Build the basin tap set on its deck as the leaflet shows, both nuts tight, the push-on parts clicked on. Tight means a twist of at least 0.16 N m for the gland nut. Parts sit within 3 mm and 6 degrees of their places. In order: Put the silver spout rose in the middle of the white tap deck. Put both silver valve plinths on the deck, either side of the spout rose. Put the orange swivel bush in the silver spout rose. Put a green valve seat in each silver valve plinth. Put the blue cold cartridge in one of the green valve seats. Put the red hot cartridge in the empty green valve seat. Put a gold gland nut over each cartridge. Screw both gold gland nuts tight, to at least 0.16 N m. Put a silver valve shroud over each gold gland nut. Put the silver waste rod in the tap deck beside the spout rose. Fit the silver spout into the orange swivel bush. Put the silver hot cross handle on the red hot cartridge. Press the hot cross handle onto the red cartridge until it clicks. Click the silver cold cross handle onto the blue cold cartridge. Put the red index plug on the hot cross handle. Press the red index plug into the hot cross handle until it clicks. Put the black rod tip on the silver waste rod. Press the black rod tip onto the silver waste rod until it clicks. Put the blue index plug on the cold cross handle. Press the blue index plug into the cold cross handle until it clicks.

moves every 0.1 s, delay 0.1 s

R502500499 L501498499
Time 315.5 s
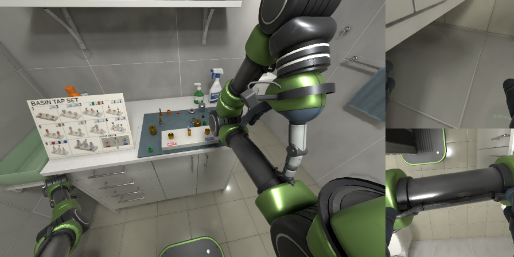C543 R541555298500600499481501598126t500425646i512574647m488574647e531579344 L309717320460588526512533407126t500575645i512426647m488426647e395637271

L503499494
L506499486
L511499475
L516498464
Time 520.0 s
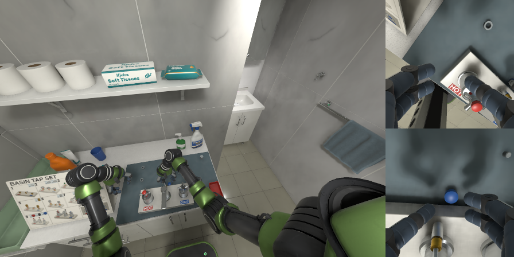C543 R461707343506599491594497534035t500474646i512525646m488525646e527651286 L410670322500600500569500572035t500527646i512474647m488474646e436660246

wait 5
R501499500
hold
hold
hold
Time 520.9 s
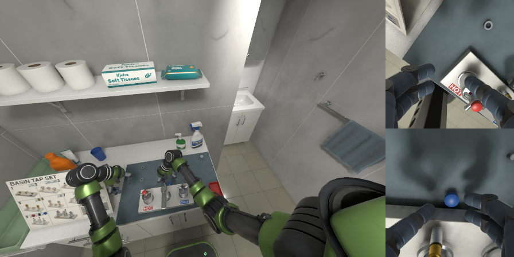C543 R461708344506599491594497534035t500474646i512525646m488525646e527651286 L410670322500600500569500572035t500527646i512474647m488474646e436660246

R502506499500500499500t500504500i500496500m500497500
R502513498t500505500m500496500
R502517498t500505500i500495500
R502515498t500505500i500495500m500496500
R502510499t500505500i500495500m500496500
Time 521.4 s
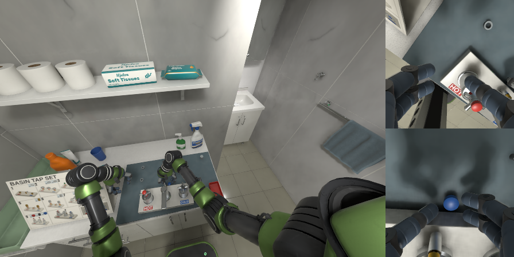C543 R461711344507599491594497534027t500478646i512522646m488522646e527651286 L410670322500600500569500572035t500527646i512474647m488474646e436660246

Rt500505500i500495500m500496500
R501501499t500505500i500495500m500496500
Rt500505500i500495500m500496500
Rt500505500i500495500m500496500
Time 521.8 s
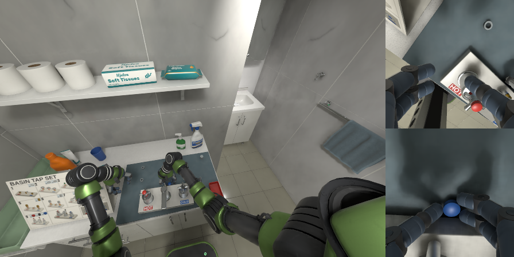C543 R462714344507599491594496534015t500484646i512515646m488518646e527651286 L410670322500600500569500572035t500527646i512474647m488474646e436660246

Rt500500499i500495500m500501500
Rt500504498i500498499m500498499
R501498499t500508496i500495497m500494498
R501490499i500496498
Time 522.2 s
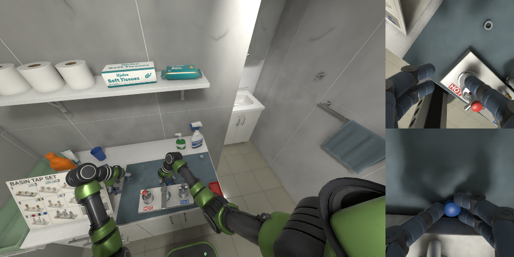C543 R462713344507599491594496534014t500485645i512513647m488517646e527651286 L410670322500600500569500572035t500527646i512474647m488474646e436660246

R503478499500501500500i500496498
R510462500500506500500t500506498
R519450501501513500500t500502499i500498499m500498499
R532446504501519500500t500502500i500498500m500499500
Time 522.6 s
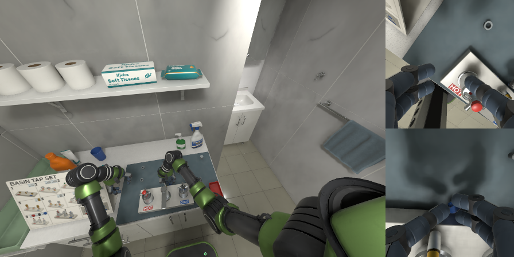C543 R463706344507599491595496532002t500492643i512510645m488512645e529652285 L410670322500600500569500572035t500527646i512474647m488474646e436660246

R540449507501522500500t500497503i500501502m500500502
R534465506500517500500t500499503i500499502m500499502
Rt500500502i500498501m500498501
R508493500t500503501i500496500m500495500
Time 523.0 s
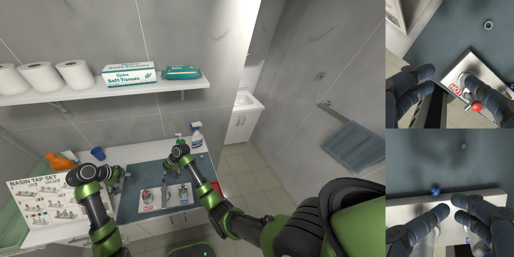C543 R473691346504600491599497511003t500491645i512510647m488512647e534655282 L410670322500600500569500572035t500527646i512474647m488474646e436660246

R502498500t500504500i500495500m500495500
Ri500496500m500495500
Rt500492500i500507500m500505500
Rt500483500i500516500m500514500
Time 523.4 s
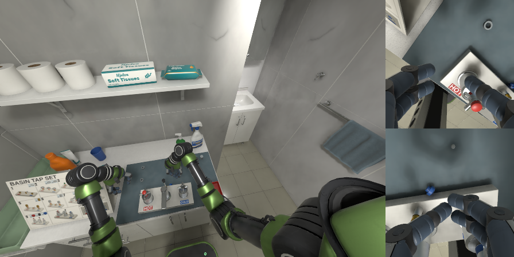C543 R474691346505599491599496510000t500494645i512506647m488507647e534655282 L410670322500600500569500572035t500527646i512474647m488474646e436660246

Rt500475500i500524500m500523500
Rt500479500i500522500m500521500
Rt500486500
hold
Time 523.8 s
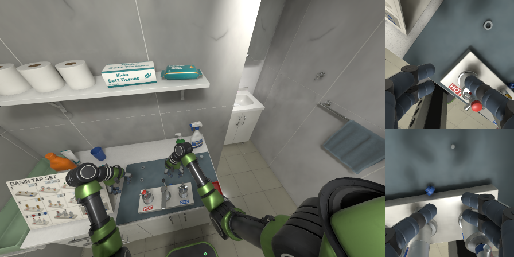C543 R474691346505599491599496510042t500470646i512528647m488528647e534655282 L410670322500600500569500572035t500527646i512474647m488474646e436660246

hold
hold
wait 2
R496502498498496500500t500506500i500494500m500494500
R491506498496492499500t500502500i500499500m500499500
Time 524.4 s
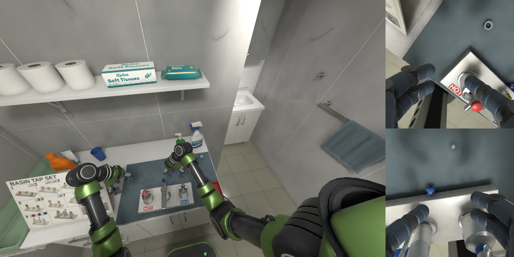C543 R474691346505599491599496510050t500466646i512533647m488533647e534655282 L410670322500600500569500572035t500527646i512474647m488474646e436660246

R484515499493486498500t500505499i500497500m500496500
R480524499491482497500t500504500i500497500m500497500
R477531500490479497500t500505500i500495500m500495500
R477534499490479496500t500505500i500495500m500495500
